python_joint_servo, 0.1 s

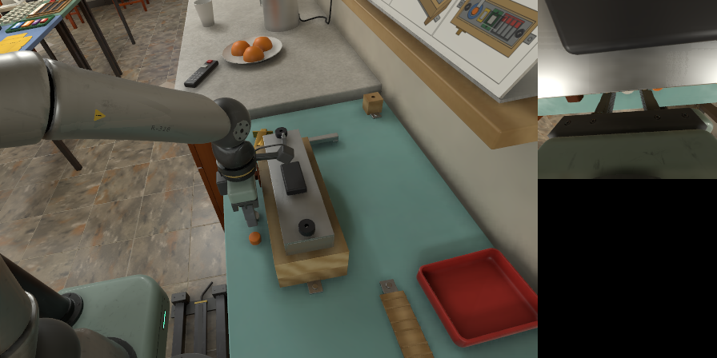R joints -18 10 19 118 -4 53 40, 373 236 25, 0 0 -100, -1 -100 0, 43. Torso joints 409. Camera 423 -174 524, 0 70 -71, 98 -13 -13
arm.servo_j([-0.313, 0.176, 0.333, 2.060, -0.071, 0.919, 0.696])
arm.gripper.move(0.043)
torso.move(0.409)

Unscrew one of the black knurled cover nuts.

arm.servo_j([-0.319, 0.121, 0.321, 1.995, -0.043, 1.035, 0.810])
arm.gripper.move(0.040)
